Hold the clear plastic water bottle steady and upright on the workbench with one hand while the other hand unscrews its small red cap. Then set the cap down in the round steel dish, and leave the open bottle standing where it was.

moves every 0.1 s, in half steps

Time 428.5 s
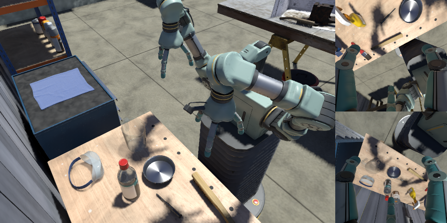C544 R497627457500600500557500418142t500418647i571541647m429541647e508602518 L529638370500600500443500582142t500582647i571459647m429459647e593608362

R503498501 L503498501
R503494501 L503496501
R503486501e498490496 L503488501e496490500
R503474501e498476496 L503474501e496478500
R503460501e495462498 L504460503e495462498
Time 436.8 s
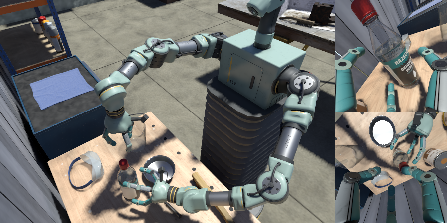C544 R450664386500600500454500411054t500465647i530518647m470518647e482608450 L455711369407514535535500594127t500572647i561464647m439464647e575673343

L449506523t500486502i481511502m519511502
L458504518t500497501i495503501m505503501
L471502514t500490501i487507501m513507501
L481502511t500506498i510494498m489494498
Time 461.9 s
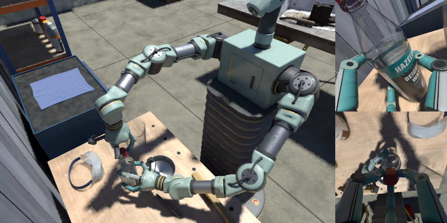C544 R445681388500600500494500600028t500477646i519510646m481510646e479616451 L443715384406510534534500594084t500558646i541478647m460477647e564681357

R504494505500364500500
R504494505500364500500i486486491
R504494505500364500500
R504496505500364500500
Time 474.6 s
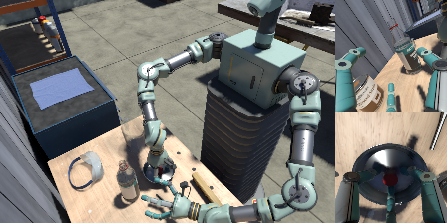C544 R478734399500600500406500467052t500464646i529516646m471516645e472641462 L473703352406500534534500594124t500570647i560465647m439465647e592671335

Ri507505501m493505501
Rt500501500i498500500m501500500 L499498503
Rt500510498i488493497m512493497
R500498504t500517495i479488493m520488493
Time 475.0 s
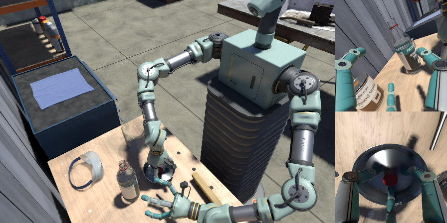C544 R478734400500600500406500467044t500468645i525514644m475514644e472642462 L473703352406500534534500594124t500570647i560465647m439465647e592671335

R500488504t500517495i479488492m521488492
R500466504t500495503i509505504m491505504
R502440504t500491504i514508505m486508505
R502416504t500490503i515509504m485509504
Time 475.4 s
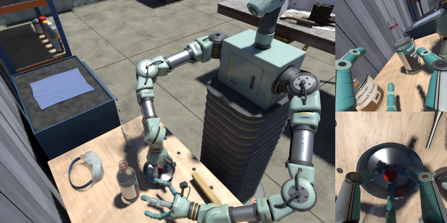C544 R478729400500600500405500467049t500467647i528516647m472516646e471638463 L473703352406500534534500594124t500570647i560465647m439465647e592671335

R504400503t500497501i506503501m495503501
R502390504i500501500
R502384504i498499500m502499500
R501396502
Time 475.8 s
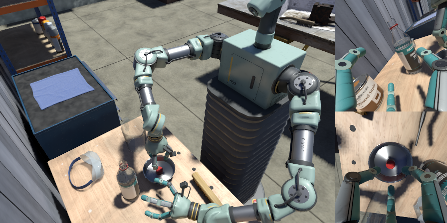C544 R478710400500600499406500467054t500465647i530518647m470517647e470626465 L473703352406500534534500594124t500570647i560465647m439465647e592671335

R501420502
R502452504
R502476504
hold
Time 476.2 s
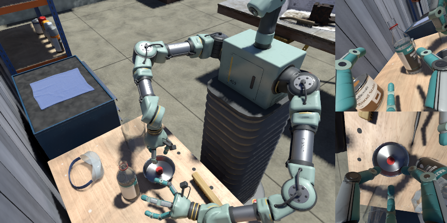C544 R478702400500600500406500467053t500465647i530517647m470517647e470619466 L473703352406500534534500594124t500570647i560465647m439465647e592671335

hold
hold
hold
hold
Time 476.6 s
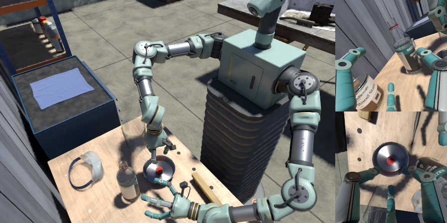C544 R478702400500600500405500467053t500465647i530517647m470517647e470619466 L473703352406500534534500594124t500570647i560465647m439465647e592671335

R500498504
hold
hold
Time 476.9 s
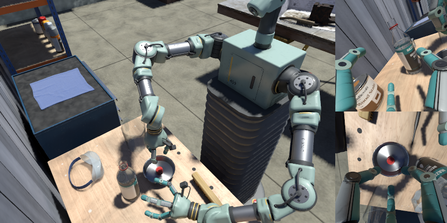C544 R478702400500600500406500467053t500465647i530517647m470517647e470619466 L473703352406500534534500594124t500570647i560465647m439465647e592671335

R500498504
done
